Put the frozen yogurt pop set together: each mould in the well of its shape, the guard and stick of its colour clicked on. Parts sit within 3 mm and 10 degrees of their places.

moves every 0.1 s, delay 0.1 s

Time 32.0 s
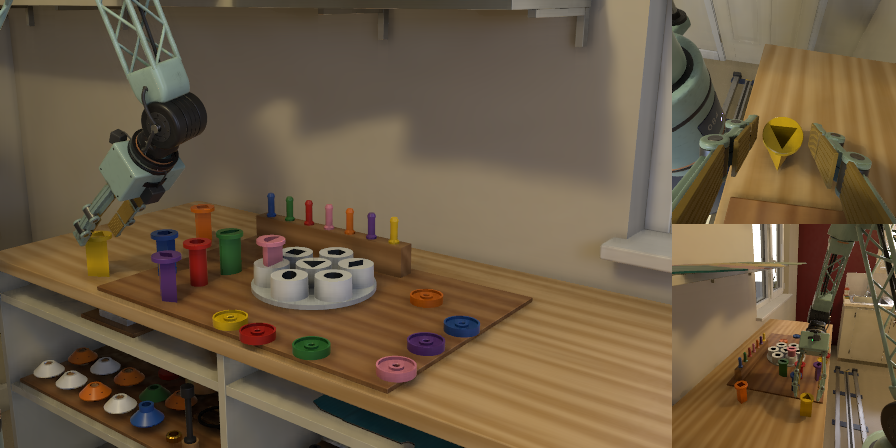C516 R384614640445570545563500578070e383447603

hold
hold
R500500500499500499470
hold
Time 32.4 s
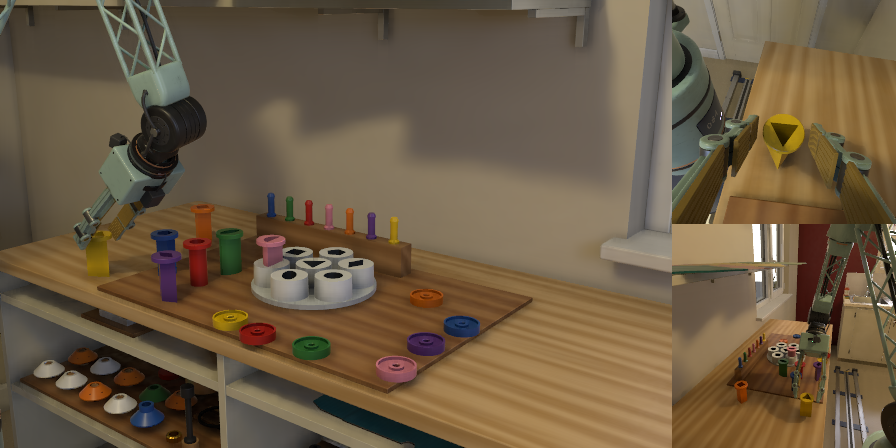C516 R384615640445571544563500578070e383446603

hold
hold
hold
hold
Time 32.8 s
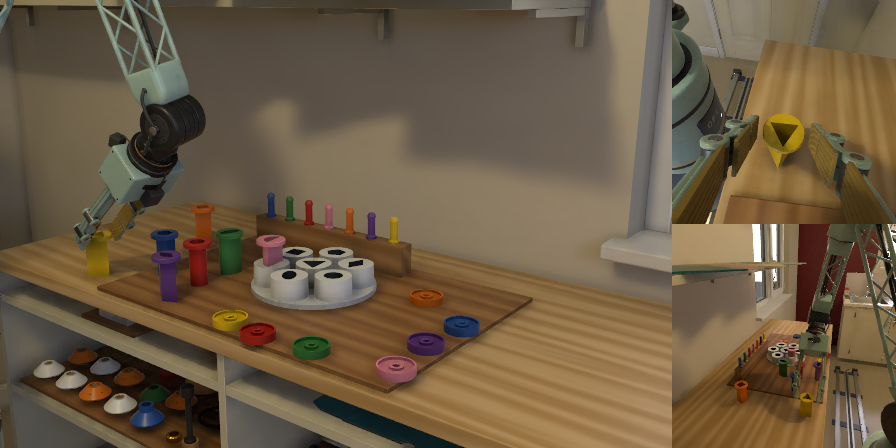C516 R384615640445571544563500578059e383446603

hold
hold
R500499500500500500490
R500493500500500500490
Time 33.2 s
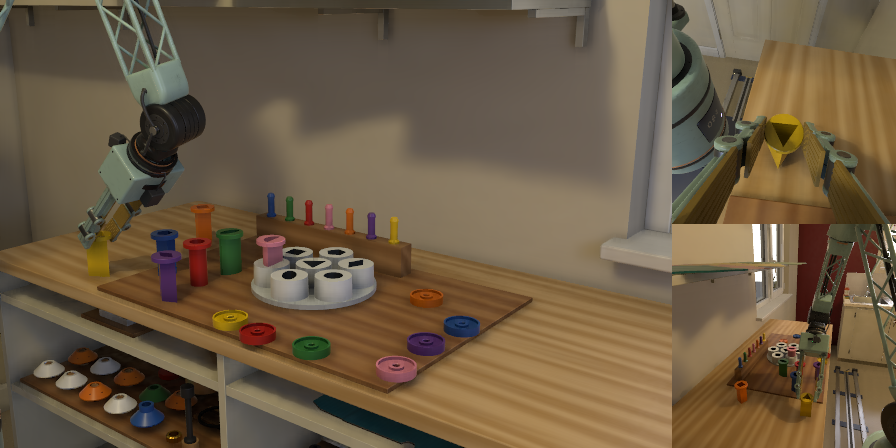C516 R384615640445571544563500578049e382446603

R500485500500500500490
R503472499500501500500
R507461498501502501500
R517457495501505501500
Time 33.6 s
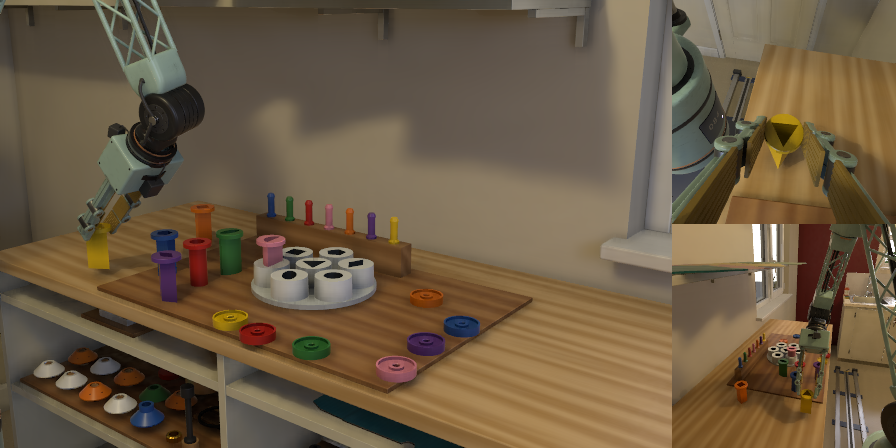C516 R384607640446572544563500577048e371441603

R528460492501508501500
R538467489502511502500
R544474487502513502500
R549483486502514502500
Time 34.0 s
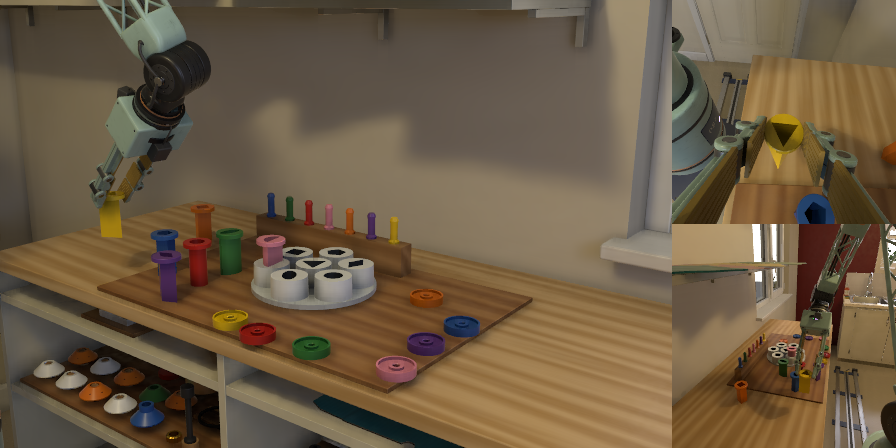C516 R396591636452572550572500569048e364438599

R550488486501514501500
R552492486501514500500
R552494485501515499500
R553495485501515499500
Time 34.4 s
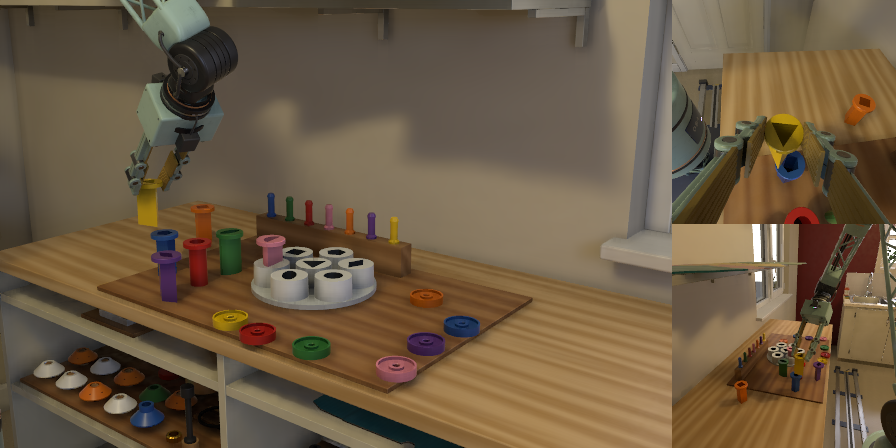C516 R417586630461571559584501554048e370441593

R553495485500515499500
R554495485500515499500
R553495485500516499500
R553495485501516498500
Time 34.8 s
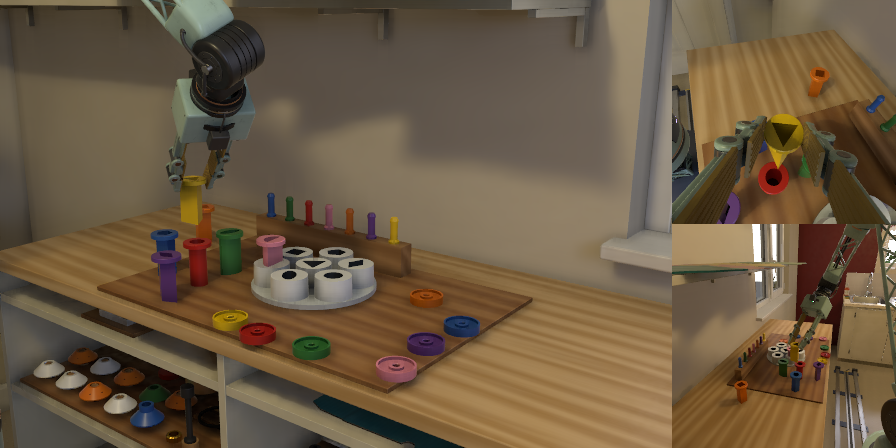C516 R439583624473571565593501537048e377444588

R553495486501516498500
R553496485500516498500
R553496485500516499500
R554500485500516498500
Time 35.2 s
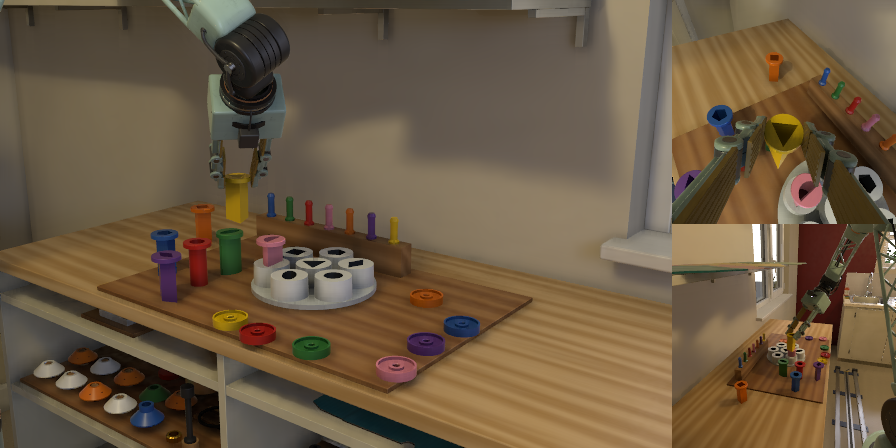C516 R460581619487571569598501517048e383448583

R554504486501515498500
R551512487501514498500
R547521487500513498500
R535531490500510498500
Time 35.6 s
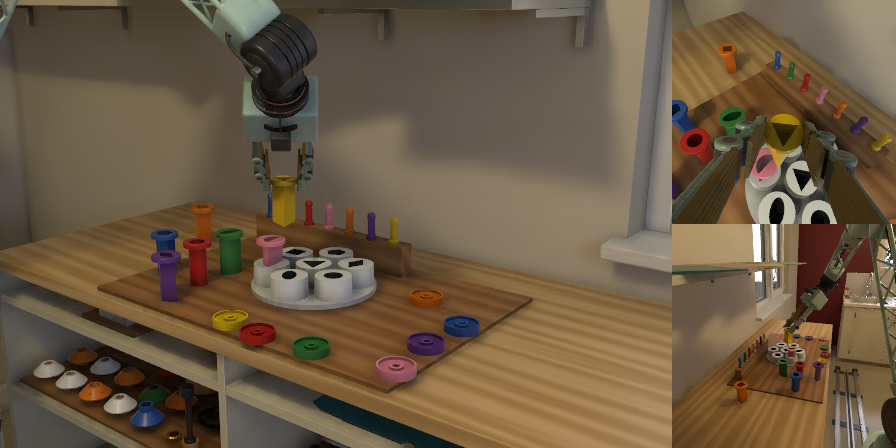C516 R481583613499571571600501500048e392454579

R522536494500507498500
R510531498
R503522499
R500511499
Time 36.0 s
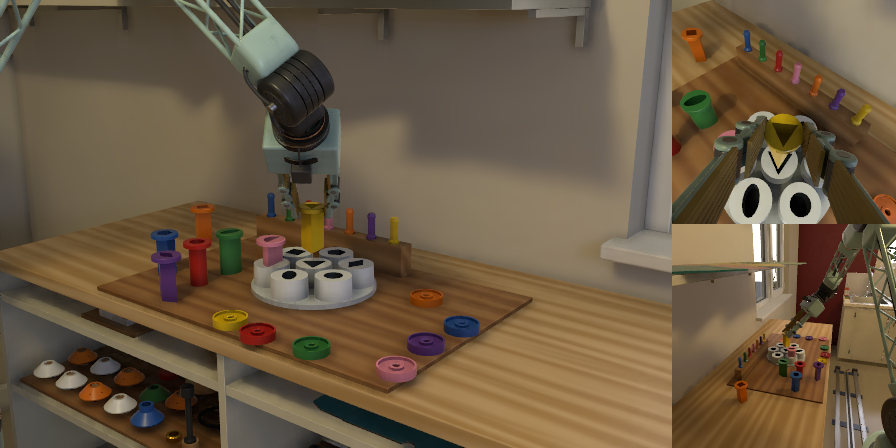C516 R489596611505570572600500492048e400460576

hold
hold
hold
R500502501499500500500
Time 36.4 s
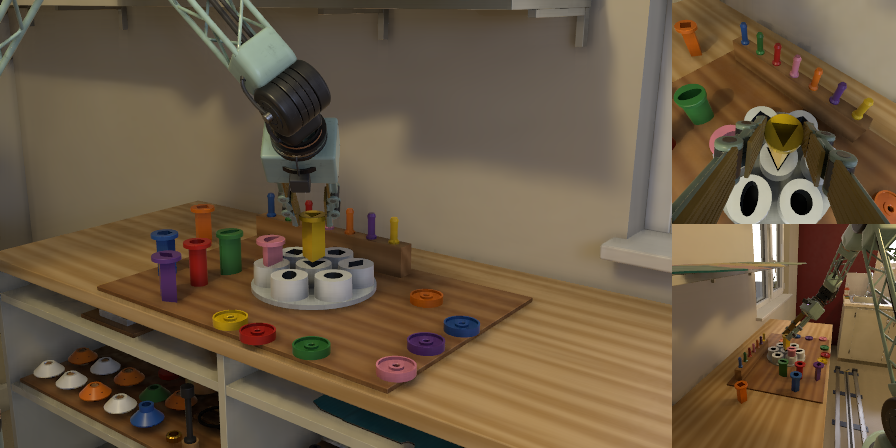C516 R489598611506570571600500492048e399459576

R500504502498500500500
R500507502
R500509501
R500511500
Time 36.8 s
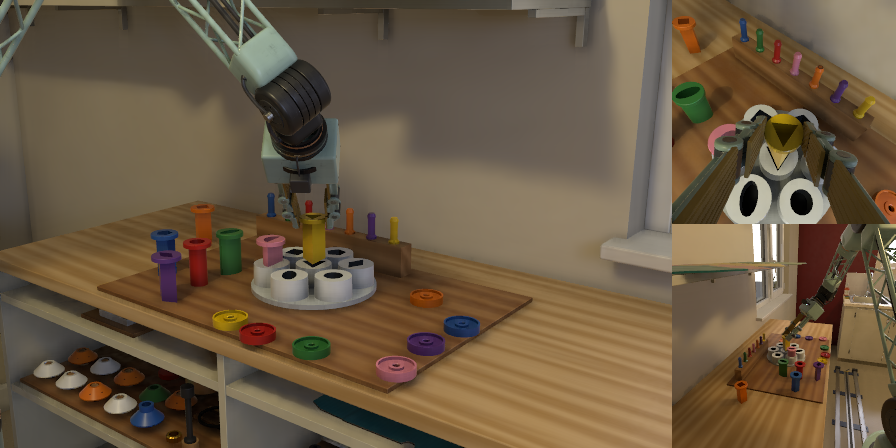C516 R489600612506572569600500492048e400460577

R500513499
R500517499
R500519500
R500517501
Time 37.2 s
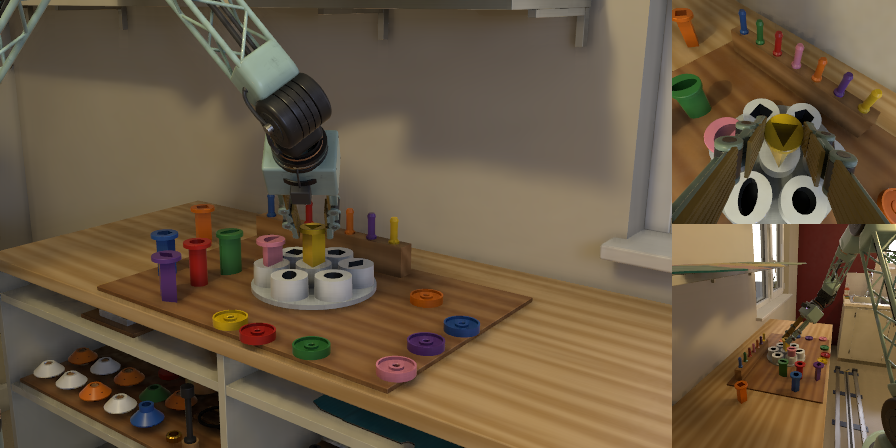C516 R489606611506572570600500492048e404463576

R500512500
R500507500
hold
hold
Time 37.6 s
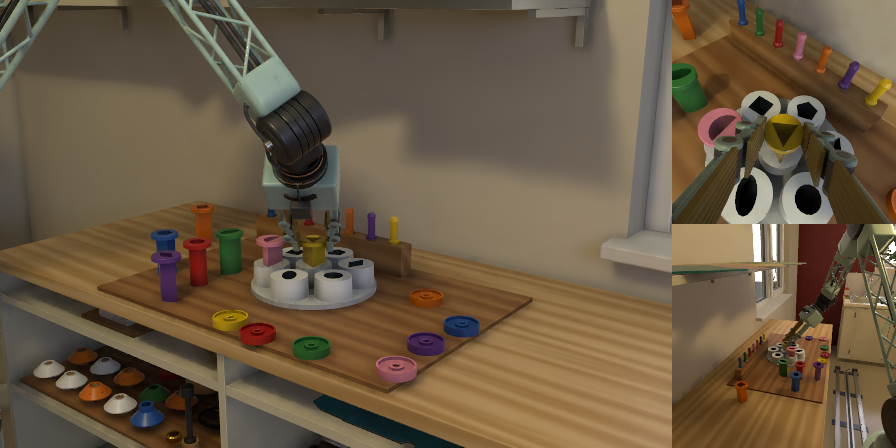C516 R489610611506571570600500492048e405464575

R500502500499500500513
hold
hold
hold
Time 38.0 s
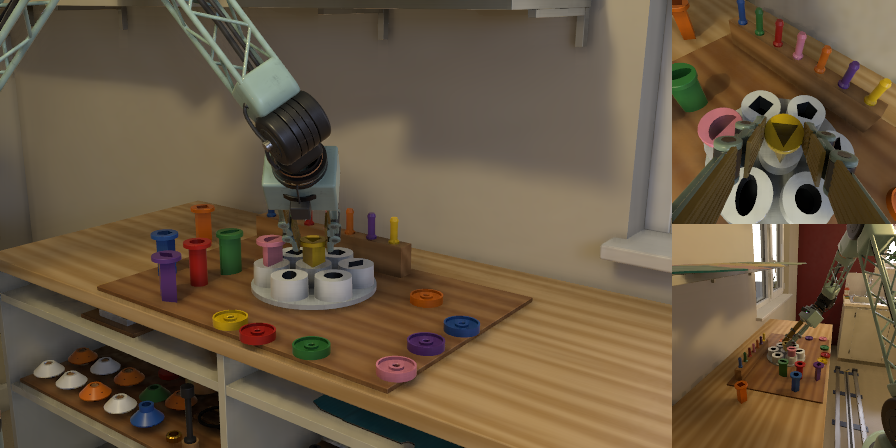C516 R489610611506572570600500492061e406464575

hold
R500499500
R500498500
R500494500
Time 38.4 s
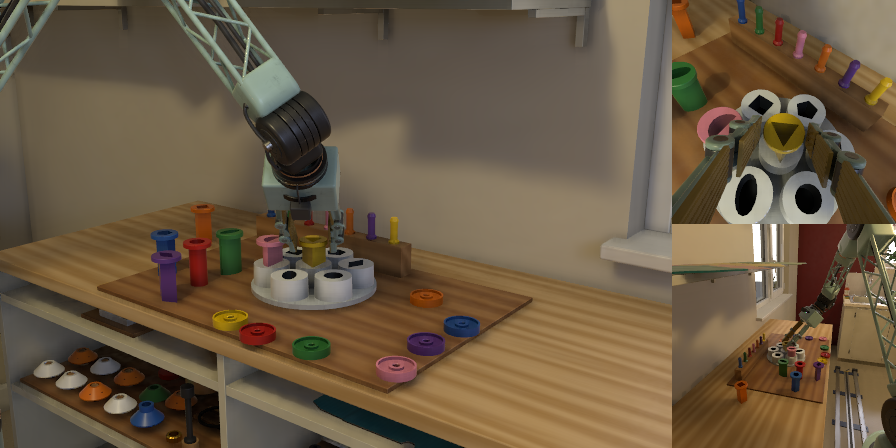C516 R489610611506572569600499492062e405464576

R500487500500500500508
R497477500500499500500
R492470498500498500500
R480470496499493500500
